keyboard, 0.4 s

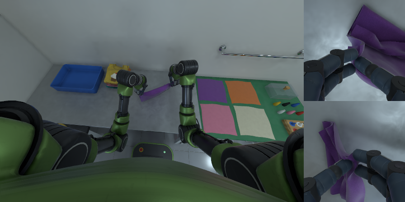R 144 593 457, 1 100 6, 43 5 -90, 0, tips 0 -11 146, 12 6 147, -12 6 146. L -70 613 396, 0 100 7, 72 -5 70, 0, tips 0 9 145, 12 -4 147, -12 -4 147. Base. Head 5 62. Camera 784, 0 88 47, 100 0 0

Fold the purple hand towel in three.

R> d8 r43 w7 i6 q1 x1 L> r59 w36 i6 e2
